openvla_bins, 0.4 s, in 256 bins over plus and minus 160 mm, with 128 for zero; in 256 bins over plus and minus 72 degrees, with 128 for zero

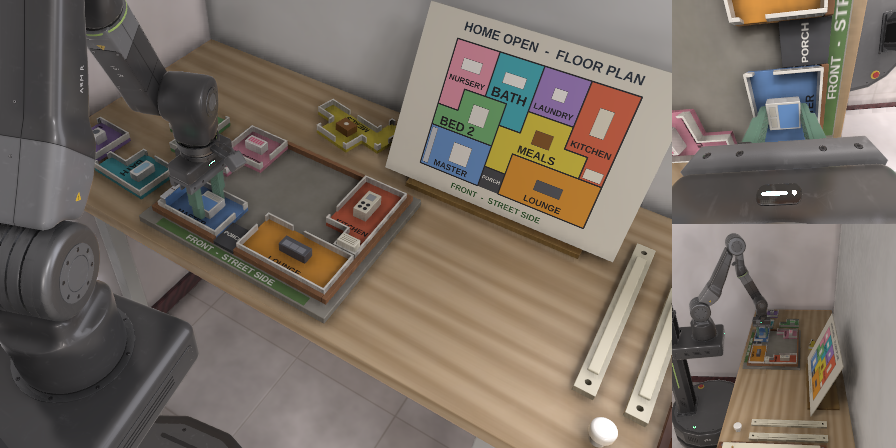R -228 -38 1149, -2 70 72, -55 59 -59, 42. Base. Camera 842, 2 -69 -72

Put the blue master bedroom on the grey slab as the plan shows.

128 128 128 128 128 128 133 128 128 128
